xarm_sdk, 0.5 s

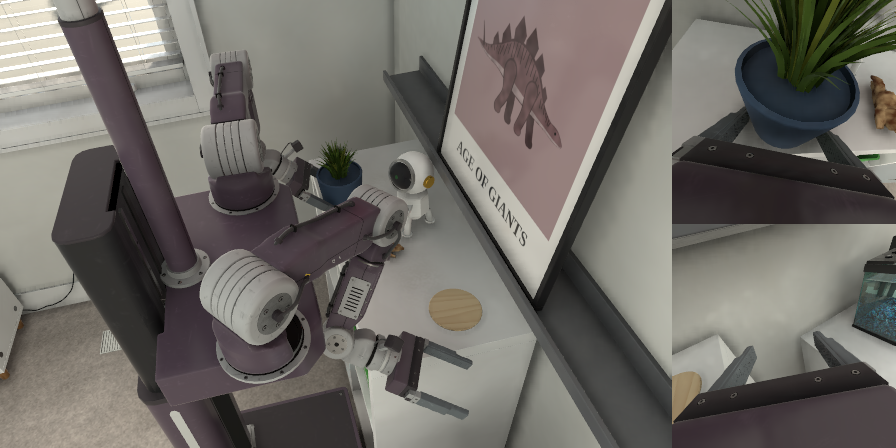R 399 -199 41, 83 -41 -39, -44 -90 0, 96. L 282 462 19, 76 -18 -63, -22 -97 0, 109. Camera 130 -683 983, 9 73 -68, 97 -21 -9
right.set_servo_cartesian([398.7, -199.5, 41.3, 179.9, -67.2, -26.0])
right.set_gripper_position(742)
left.set_servo_cartesian([281.7, 461.7, 18.8, 179.7, -51.2, -12.7])
left.set_gripper_position(843)

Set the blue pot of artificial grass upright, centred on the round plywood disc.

right.set_servo_cartesian([398.3, -199.8, 41.4, 180.0, -67.3, -26.1])
left.set_servo_cartesian([274.5, 463.2, 35.1, 180.5, -59.0, -13.3])
left.set_gripper_position(541)
